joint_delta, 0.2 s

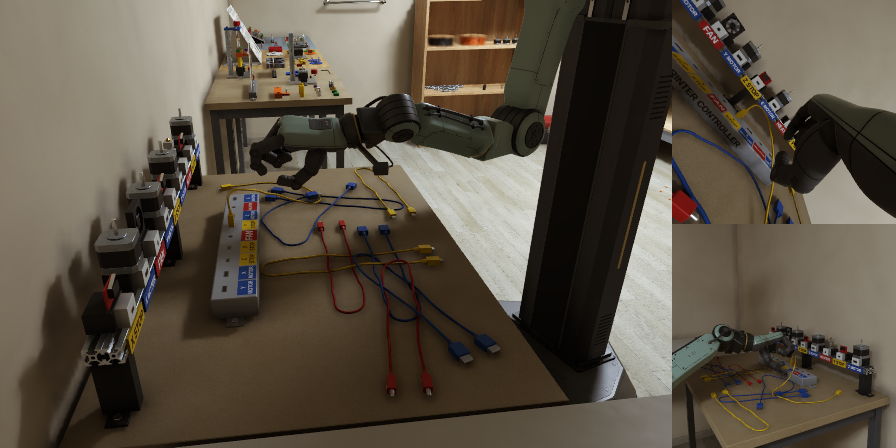R joints -9 7 103 -45 -46 26, 715 -17 84, 51 -41 -76, 81 -7 58, 12, tips 22 34 129, 24 78 131, 8 53 89, -13 48 80. Torso joints 599. Base. Camera 979 885 434, -37 -82 -43, -91 41 -1

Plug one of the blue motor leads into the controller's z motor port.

R477519483418397676501t500500500i500500500m500500500r500500499
